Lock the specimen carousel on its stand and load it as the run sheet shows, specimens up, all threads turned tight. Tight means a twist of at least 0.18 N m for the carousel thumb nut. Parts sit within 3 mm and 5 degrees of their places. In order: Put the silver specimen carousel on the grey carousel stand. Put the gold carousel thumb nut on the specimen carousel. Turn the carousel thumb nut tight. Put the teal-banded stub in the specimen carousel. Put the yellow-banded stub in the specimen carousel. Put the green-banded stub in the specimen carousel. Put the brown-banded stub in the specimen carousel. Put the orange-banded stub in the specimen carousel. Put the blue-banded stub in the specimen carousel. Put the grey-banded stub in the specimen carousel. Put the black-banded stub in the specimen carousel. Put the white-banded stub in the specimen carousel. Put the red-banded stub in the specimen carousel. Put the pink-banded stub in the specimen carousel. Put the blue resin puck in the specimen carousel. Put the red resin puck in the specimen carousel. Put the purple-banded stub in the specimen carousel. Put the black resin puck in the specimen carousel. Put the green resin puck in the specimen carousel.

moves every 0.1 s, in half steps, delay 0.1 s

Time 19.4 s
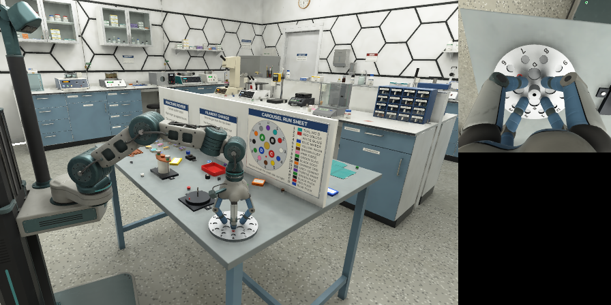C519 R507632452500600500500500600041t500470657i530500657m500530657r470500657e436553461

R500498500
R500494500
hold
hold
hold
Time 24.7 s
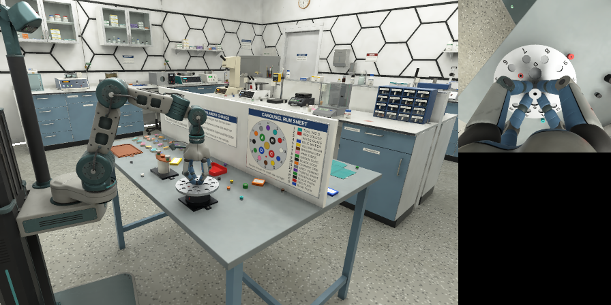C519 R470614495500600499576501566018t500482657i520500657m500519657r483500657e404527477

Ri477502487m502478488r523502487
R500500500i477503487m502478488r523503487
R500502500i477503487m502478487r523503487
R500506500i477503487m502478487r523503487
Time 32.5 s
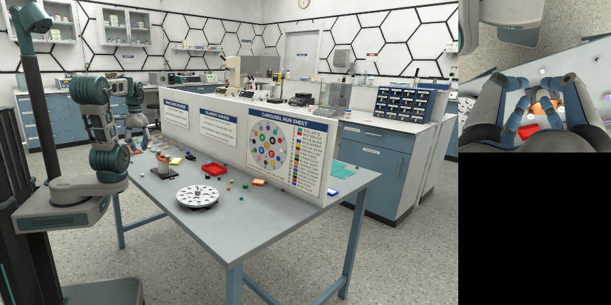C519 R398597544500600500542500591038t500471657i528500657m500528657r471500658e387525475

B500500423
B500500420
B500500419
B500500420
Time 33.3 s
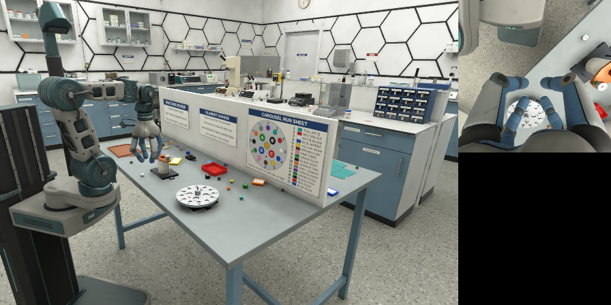C519 R419597510500600500577500564038t500471657i528500657m500528657r471500658e377526451

B500500443
B500500451
B500500459
R498500502 B500500468
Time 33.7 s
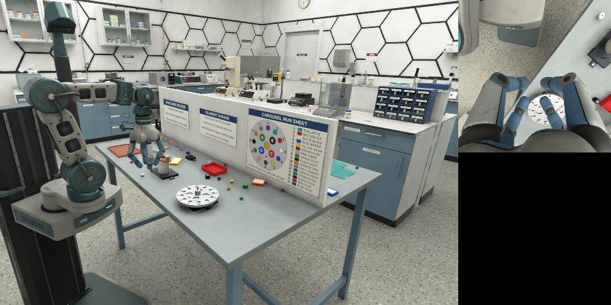C519 R422597493500600500588500548038t500471657i528500657m500528657r471500658e371526443

B500500477
B500500488
R500500502 B503500496
B514500500
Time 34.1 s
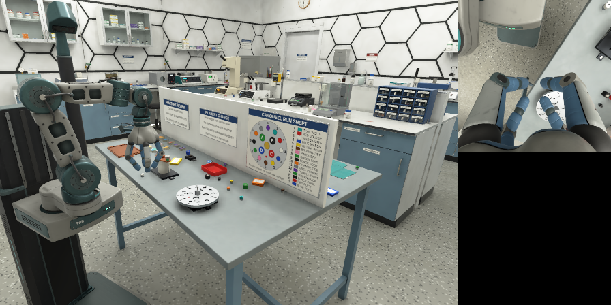C519 R423597487500600500591500542038t500471657i528500657m500528657r471500658e368526441

R502500500 B528500501
B536500501
B534500500
B522500500
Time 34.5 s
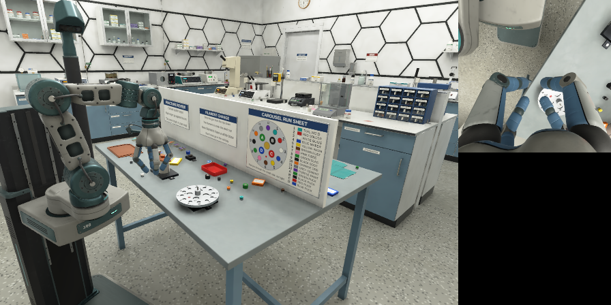C519 R432597482500600500590500543038t500471657i528500657m500528657r471500658e377526435

B510500496
B508500485
B516500467
B525499451
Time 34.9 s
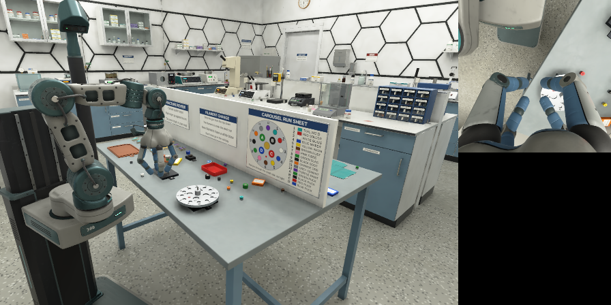C519 R438596476501600500592500540038t500471657i529500657m500528657r471500658e383526431

R503500495 B531498439
B533498436
R500500498 B533498439
B529499447
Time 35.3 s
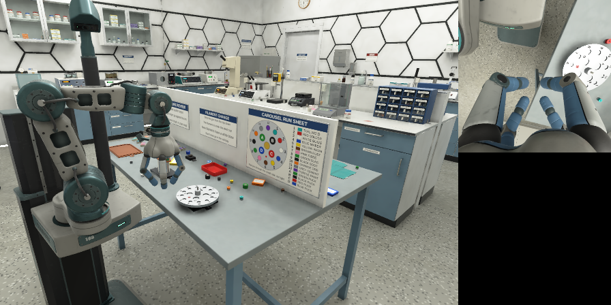C519 R448596451500600500597500523038t500471657i528500657m500528657r471500658e385526419

B522499458
B514499474
B506500490
R501500504 B506500501
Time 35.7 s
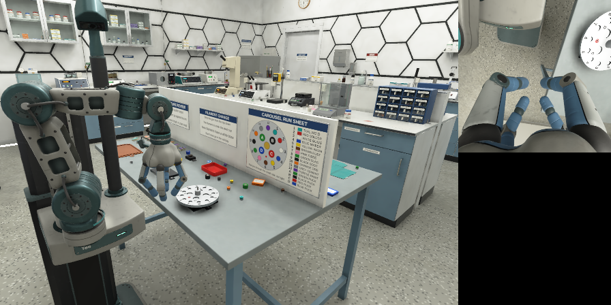C519 R452597435500600500599500512038t500471657i528500657m500528657r471500658e385526408

B514500503
R502500498 B524500502
B533500500
B540500500
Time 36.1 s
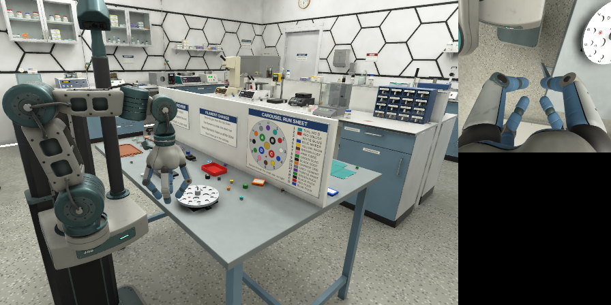C519 R457597430500600500599500512038t500471657i528500657m500528657r471500658e390526404

B547500500
B554500500
B559500499
B563500499
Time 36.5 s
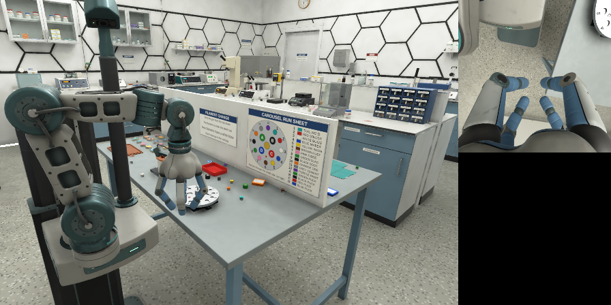C519 R472596414500600500599500512038t500471657i528500657m500528657r471500658e403526389

B566500499
B568500500
B569500500
B568500500
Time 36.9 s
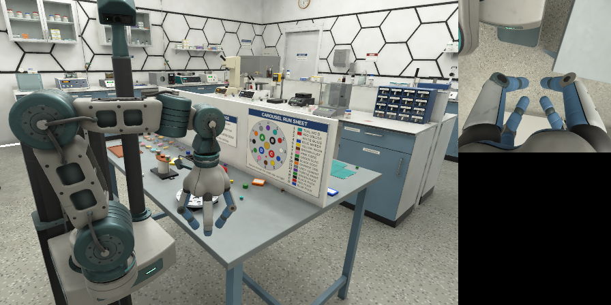C519 R491596391500600500599500512038t500471657i528500657m500528657r471500658e422526367

B566500500
B563500500
B559500500
B553500500
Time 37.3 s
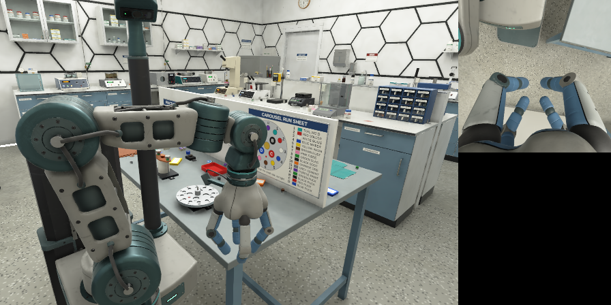C519 R510597370500600500599500512038t500471657i528500657m500528657r471500658e441526345

B546500500
B539500500
B531500500
B523500500
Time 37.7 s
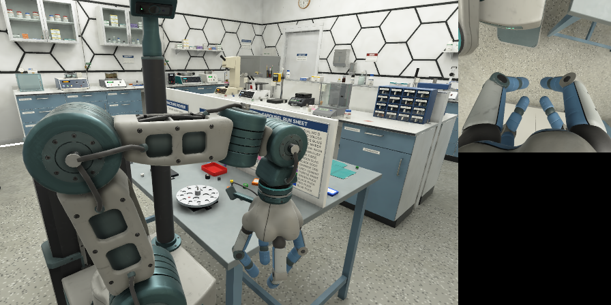C519 R523597355500600500599500512038t500471657i528500657m500528657r471500658e455526329

B514500500
B506500500
B504500503
B508500510
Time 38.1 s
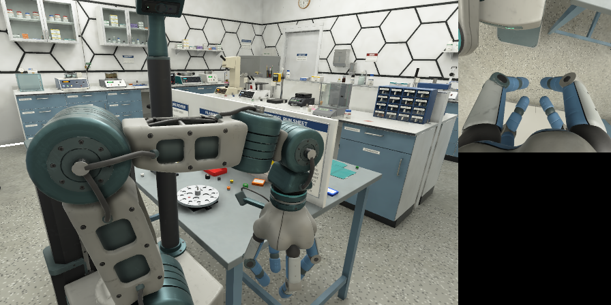C519 R527597351500600500599500512038t500471657i528500657m500528657r471500658e460526324

B515500518
B521500525
B527500532
R500500502 B532501538
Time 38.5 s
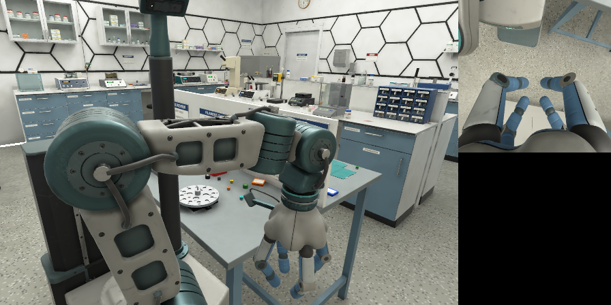C519 R531596351500600500599500516038t500471657i528500657m500528657r471500658e466526320

B538501545
B543502549
B547502554
B552503559
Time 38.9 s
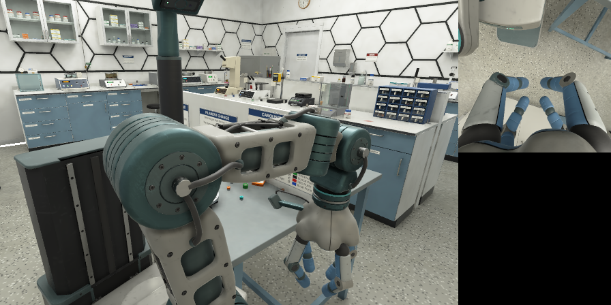C519 R547596352500600500595500531038t500471657i528500657m500528657r471500658e485526313

B556503564
R502502500500498500500 B560504568
B563504571
B566505574
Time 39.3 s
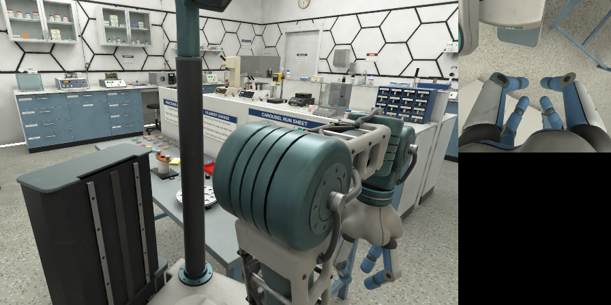C519 R568597357501600500587500550038t500471657i528500657m500528657r471500658e513526306

B568505577
B569505578
B571506579
B572506581
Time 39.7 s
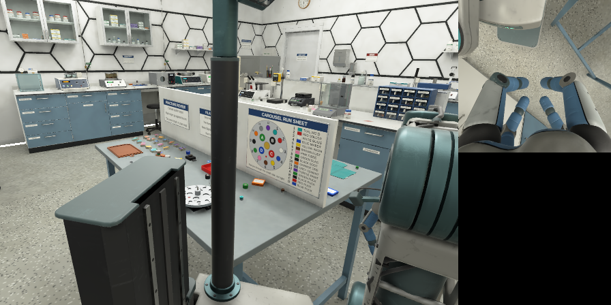C519 R588597366500600500574500567038t500471657i528500657m500528657r471500658e550526305

B573506580
B572506579
B571506580
B570506578
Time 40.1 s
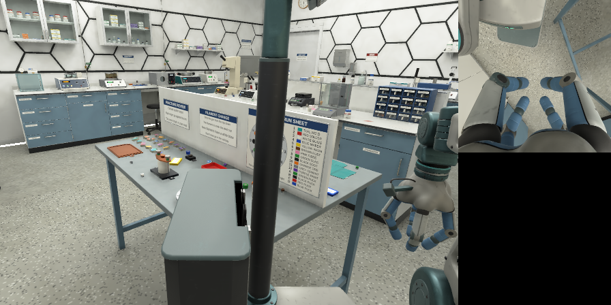C519 R610597383500600500555500584038t500471657i528500657m500528657r471500658e587526314

B569505575
B567505573
B564505572
B561505569
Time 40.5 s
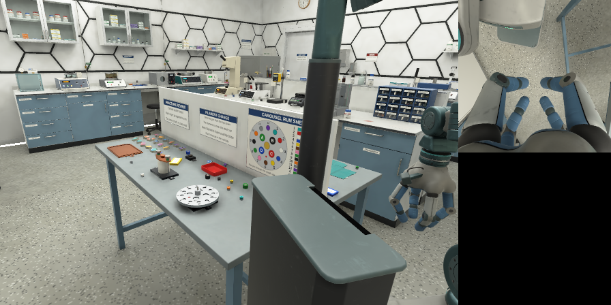C519 R627597405500600500531500595038t500471657i528500657m500528657r471500658e620526331

B557504563
B554504558
B549504554
B545503548
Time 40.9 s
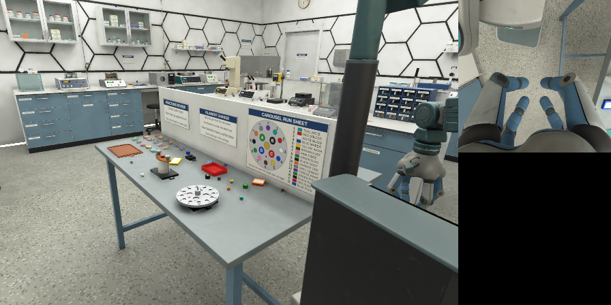C519 R636597425500600500511500599038t500471657i528500657m500528657r471500658e645526351

B540503541
B534502535
R500498500 B529502529
B523501521
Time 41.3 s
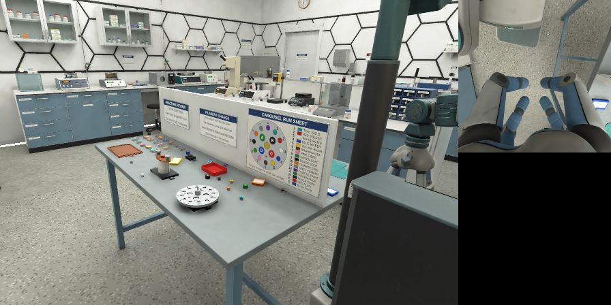C519 R639597439500600500497500600038t500471657i528500657m500528657r471500658e659526368

R502500500500502500500 B517501515
B512501509
B506501505
B503501501
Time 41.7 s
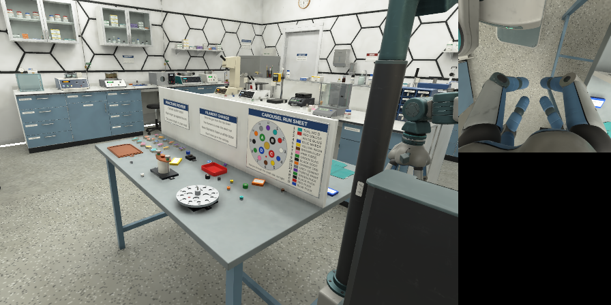C519 R641597445500600500493500600038t500471657i528500657m500528657r471500658e664525376

B507501501
B514501502
B522501499
B530501495
